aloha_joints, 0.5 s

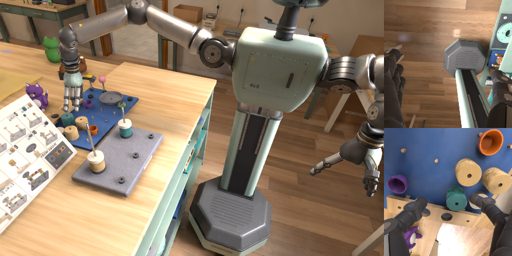R joints 11 111 -47 65 -62 31 41, 249 -819 984, 3 -5 -100, 92 39 1, 62, tips 0 -40 145, 23 103 129, 0 39 146, -23 99 133. L joints 143 48 -127 128 -74 29 -107, 415 250 1089, 0 0 -100, 0 -100 0, 126, tips 0 76 145, 23 -74 147, 0 -74 147, -23 -74 147. Torso joints 743. Base. Camera 987 -59 1611, -75 -20 -63, -31 95 7
[2.487, 0.846, -2.218, 2.242, -1.289, 0.499, -1.867, 1.00, 0.000, 0.076, 0.145, 0.023, -0.074, 0.147, 0.000, -0.074, 0.147, -0.023, -0.074, 0.147, 0.189, 1.938, -0.818, 1.142, -1.086, 0.550, 0.714, 0.49, 0.000, -0.040, 0.145, 0.023, 0.103, 0.129, 0.000, 0.039, 0.146, -0.023, 0.099, 0.133, 0.743, 0.000, 0.000, 0.000]

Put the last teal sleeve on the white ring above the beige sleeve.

[2.488, 0.847, -2.219, 2.243, -1.290, 0.499, -1.868, 1.00, 0.000, 0.076, 0.145, 0.023, -0.074, 0.147, 0.000, -0.074, 0.147, -0.023, -0.074, 0.147, -0.476, 1.877, -0.353, 0.809, -1.051, 0.755, 0.795, 0.50, 0.000, -0.042, 0.145, 0.023, 0.103, 0.129, 0.000, 0.039, 0.146, -0.023, 0.103, 0.128, 0.743, 0.000, 0.000, 0.000]
